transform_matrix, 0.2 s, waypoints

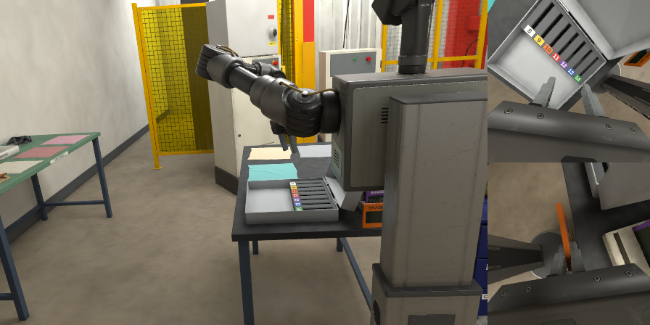R 287 -41 89, -1 57 -82, 100 1 0, 9. L 484 269 262, 7 -23 -97, -85 -53 7, 51. Base. Camera -895 367 662, 95 6 -31, 4 -100 -6
right matrix: -0.009 1.000 -0.009 0.287 0.821 0.013 0.570 -0.041 0.571 -0.002 -0.821 0.089; gripper: 0.009
left matrix: 0.530 -0.845 0.065 0.484 -0.817 -0.530 -0.229 0.269 0.228 0.068 -0.971 0.262; gripper: 0.051
base: 0.000 0.000 0.000

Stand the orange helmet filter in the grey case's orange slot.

right matrix: -0.004 1.000 -0.008 0.282 0.821 0.008 0.571 -0.034 0.572 -0.004 -0.821 0.083; gripper: 0.007
left matrix: 0.396 -0.917 0.058 0.472 -0.880 -0.397 -0.261 0.264 0.262 0.052 -0.964 0.243; gripper: 0.044
